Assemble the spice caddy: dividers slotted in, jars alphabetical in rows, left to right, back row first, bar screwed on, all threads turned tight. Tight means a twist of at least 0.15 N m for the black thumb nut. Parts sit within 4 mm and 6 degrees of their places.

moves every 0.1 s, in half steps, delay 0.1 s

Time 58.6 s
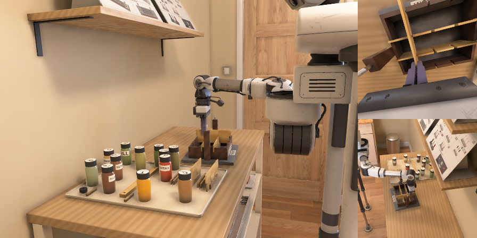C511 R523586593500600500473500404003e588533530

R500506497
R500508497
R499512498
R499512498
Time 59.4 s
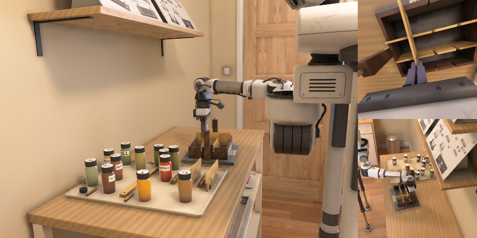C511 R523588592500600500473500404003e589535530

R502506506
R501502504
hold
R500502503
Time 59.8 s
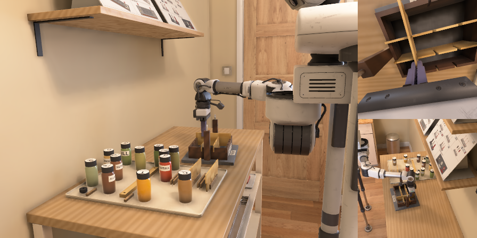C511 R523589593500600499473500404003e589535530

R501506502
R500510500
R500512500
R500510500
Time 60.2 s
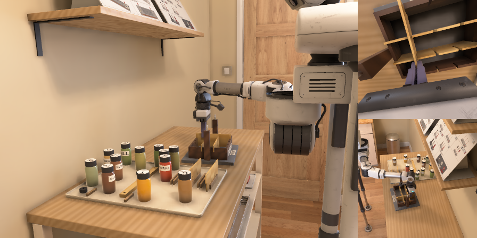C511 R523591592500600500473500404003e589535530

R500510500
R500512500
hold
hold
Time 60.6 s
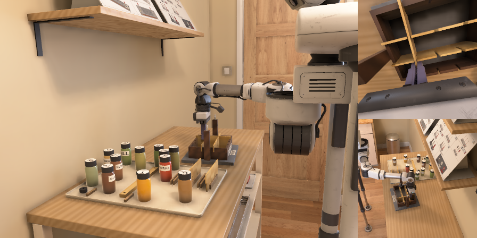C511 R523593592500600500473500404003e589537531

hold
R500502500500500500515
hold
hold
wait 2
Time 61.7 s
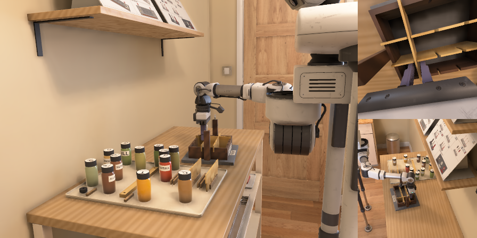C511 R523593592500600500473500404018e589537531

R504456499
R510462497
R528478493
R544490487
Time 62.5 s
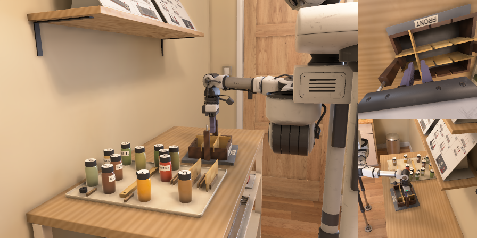C511 R535584589500600500473500404018e600532526

R548500486
R538500489
R520500493
hold
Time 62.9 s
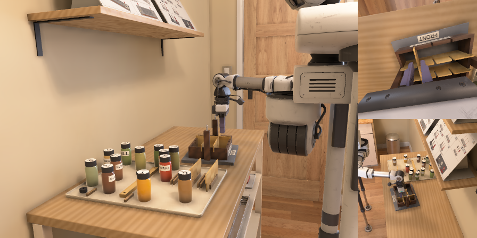C511 R545584586500600500473500404018e609531522

hold
hold
R500500500500500500482
hold
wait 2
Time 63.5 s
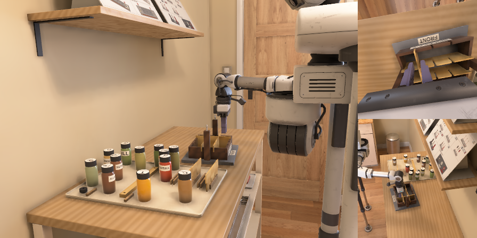C511 R546584586500600500473500404018e610531522

hold
hold
R500504500
R500508500
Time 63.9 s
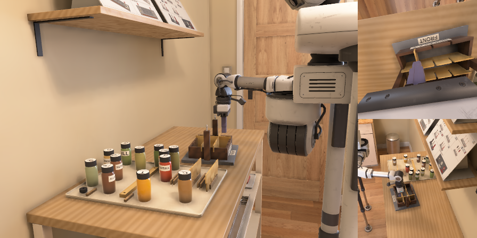C511 R546584586500600500473500404000e610531522

R500512500
R500512500
R500510500
R500510500
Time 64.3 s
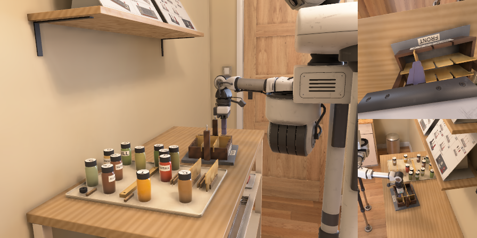C511 R546586586500600500473500404000e610532522

R501512502
R500512503
R498508501
R499504498
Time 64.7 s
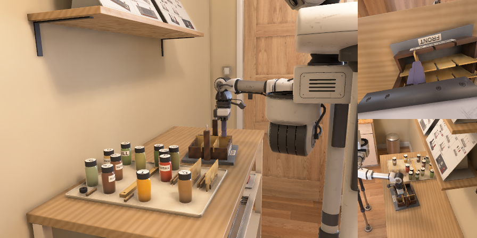C511 R546588586500600500473500404000e610533522

hold
hold
R499482496498498501518
R497462487498494501500
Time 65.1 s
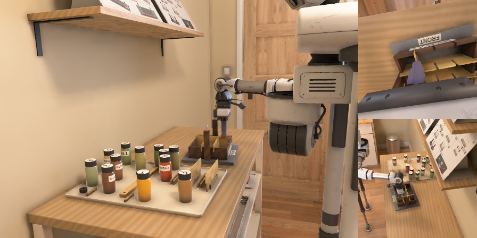C511 R546588586500600500473500404000e610533522

R493458464500484500500
R487472438500474500500
R483488420500466500500
R480498413500462500500
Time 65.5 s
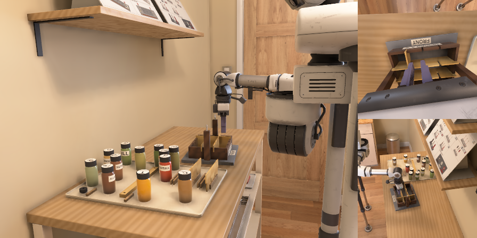C511 R544581577500600500487500401018e613530520

R476502411500462500500
R474504412499462498500
R471502412499460498500
R470502413497460500500
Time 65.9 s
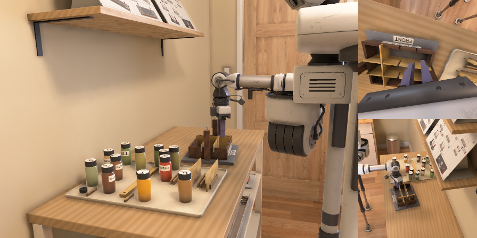C511 R539582558500600501515501401018e618529516

R468502415498462501500
R467504416498462501500
R463504419500462500500
R461502418499462498500
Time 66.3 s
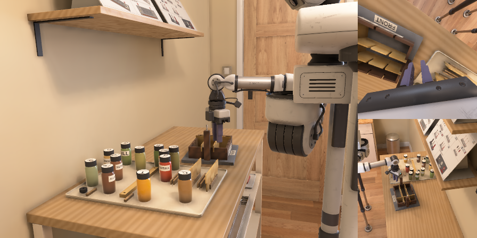C511 R532582540500600500542500409018e619529516

R459502420497462500500
R458504421498462501500
R456504422498462501500
R456502422500462500500
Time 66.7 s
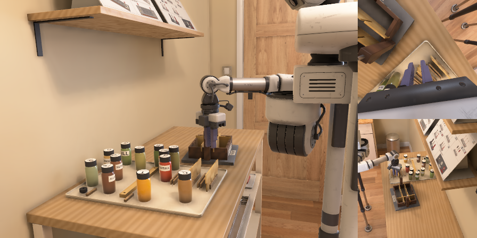C511 R523583523500600500566500425018e614529519

R452502423500462500500
R450502424500460500500
R449502426497462500500
R450502430497464500500
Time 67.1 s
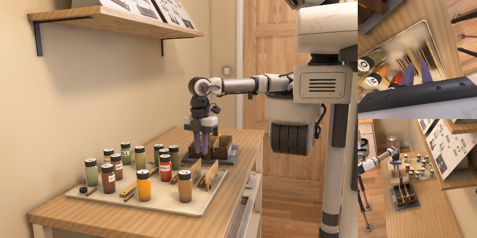C511 R513583507500600500585500447018e603528524

R458502444500470500500
R468502459500478500500
R484502477
R494500492498496501500
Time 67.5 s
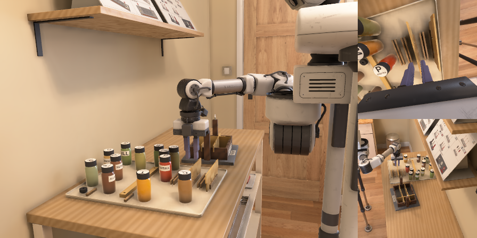C511 R504583496501600500593500464018e589528529

R500500500
hold
hold
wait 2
R506510513
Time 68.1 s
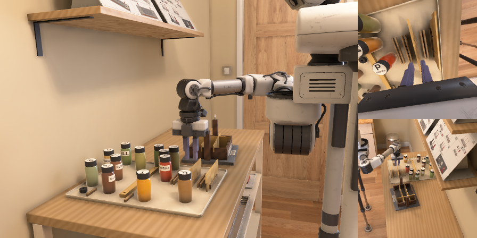C511 R504583495500600500594500465018e589528529

R510522528
R513538531
R509548524
R505544512
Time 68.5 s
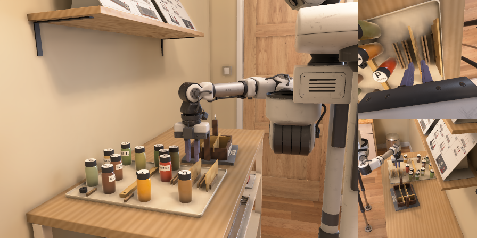C511 R506588500500600499594500465018e592531529

R501534504
R500518500
R500506500
hold
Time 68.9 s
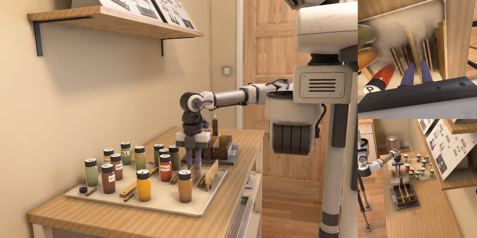C511 R507595501500600500594500465018e593535529

hold
R500500500500502500482
hold
hold
hold
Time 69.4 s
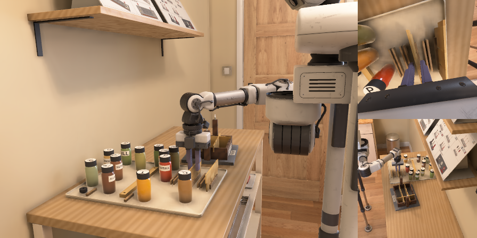C511 R507595501500600500593500464009e593535529

hold
hold
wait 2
R500478500
R501452504
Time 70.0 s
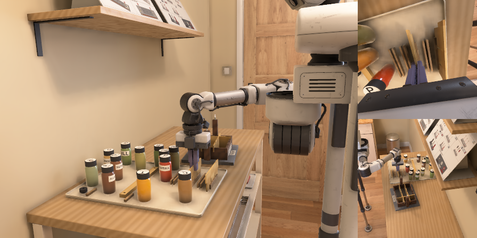C511 R507595501500600500593500464003e593535529

R506426513500506500500
R509416526500516500500
R517420551500530500500
R523430572498540501500
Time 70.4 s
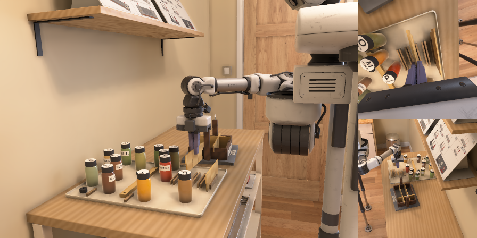C511 R508579506500600500590500457003e595528527

R527436582498546501500
R526438585498548501500
R526438585500548500500
R528438586500548500500
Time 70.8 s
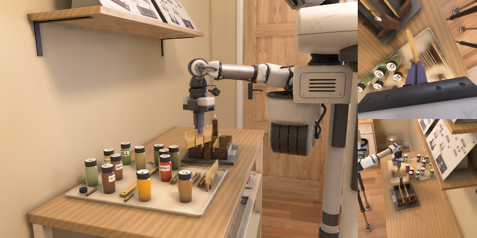C511 R514566523498600498570500429003e603523523

R528438586500548500500
R528442586501550502500
R527454589501552502500
R531472594501552502500e499494498
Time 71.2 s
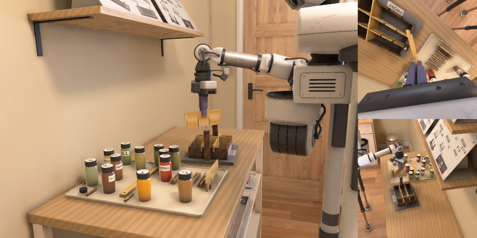C511 R519553541497600499541500409003e606517519

R531506594501550502500e499512506
R527540589501550502500
R525564583501546502500
R523574577501542502500
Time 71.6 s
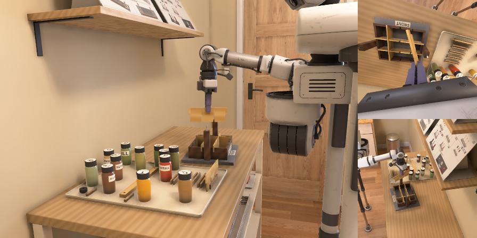C511 R526556561496600500504500400003e606518519

R520578571501540502500
R520574564501536502500
R513562544501524502500
R506546523501514502500
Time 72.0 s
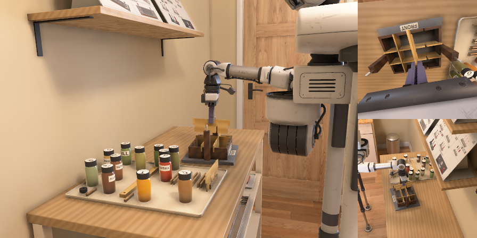C511 R530571575495600501477500403003e606525522

R501526510
hold
hold
hold
hold
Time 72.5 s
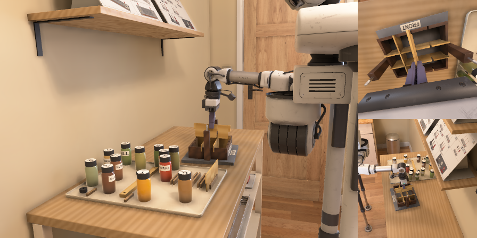C511 R531576577495600502473500404003e606528523

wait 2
R500502500
R500508500
R498512501499500498500
R497510500
R496510498
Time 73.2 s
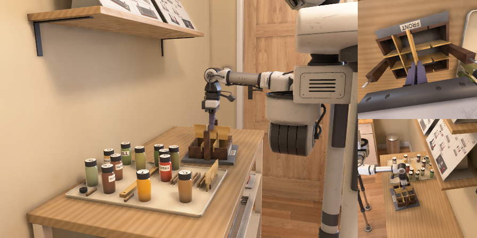C511 R530578577495600501473500404003e606528523

R497510497
R499510498
R502508499
R504508499
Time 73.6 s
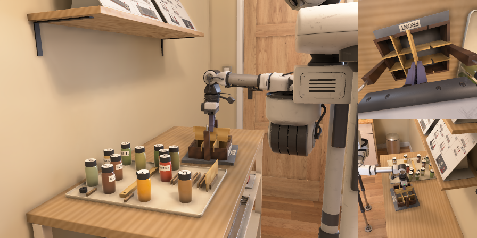C511 R530580577496600501473500404003e606529523

R504510499
R503510500500500497500
R498510501499500496500
R498510501498500494500
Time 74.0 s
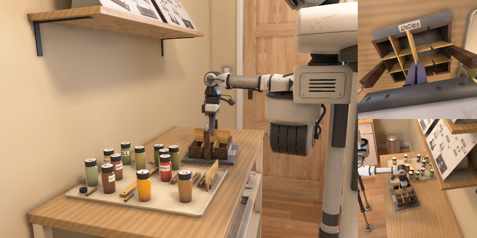C511 R531582577496600501474500404003e607530523

R498512501498500494500
R498512501501500494500
R498510504
R498508504
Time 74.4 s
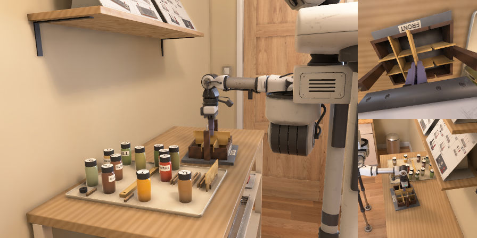C511 R530584577500600501473501404003e604530524

R500506503
R500506503
R501504504
R501502502
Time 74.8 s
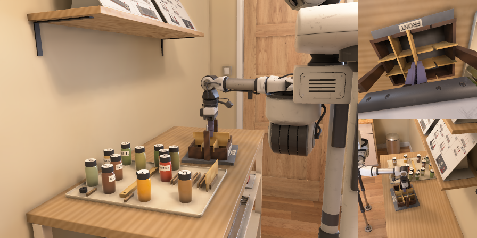C511 R530585578500600501474501404003e604531525

R500504500
R500504497
R499504496
R499506496
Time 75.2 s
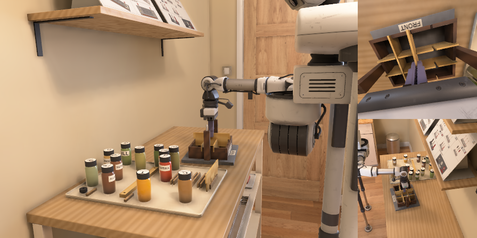C511 R530586578500600501474501404003e604531525

R499508498
R499510498
R499510498
R500510500
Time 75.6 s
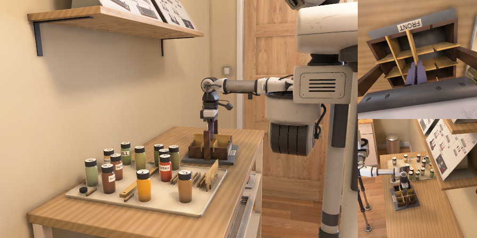C511 R530588577500600501473501404003e604532525

R501506502
R501504504
R501504504499500498500
R501504507
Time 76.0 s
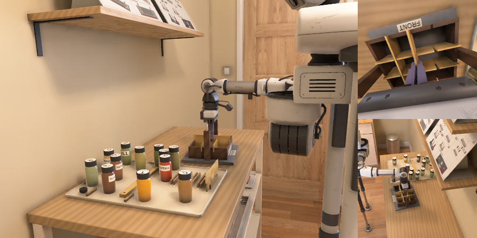C511 R530588577500600500474500404003e604532525

R501504507
R502506506
R500504503
R501506502
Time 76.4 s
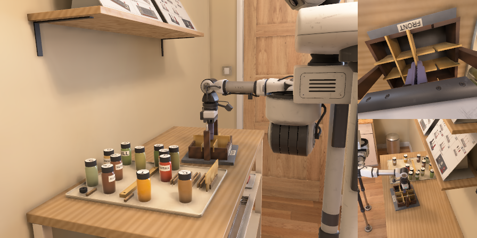C511 R530589578501600499474500404003e603533525

R500508500
R500512500
R500512500
R500512500
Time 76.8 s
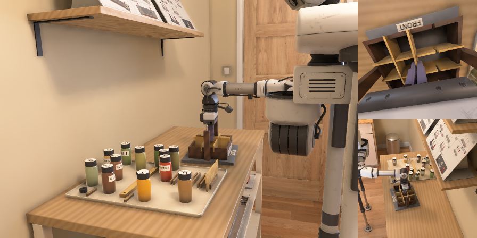C511 R530591578501600500474500404003e604533525

R500510500
R500508500
hold
hold
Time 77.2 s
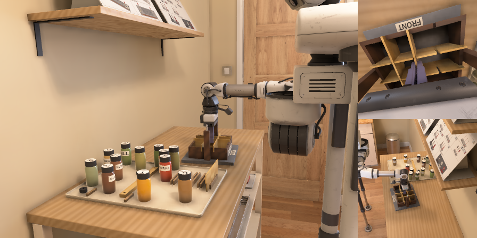C511 R530593578501600500474500404003e604534525

hold
hold
R500500500500500500515
hold
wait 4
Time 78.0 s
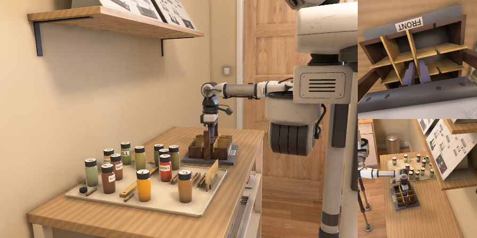C511 R530593578500600500474500404018e604534525

hold
hold
R500476500
R500450497500498500500
R506438485500492500500
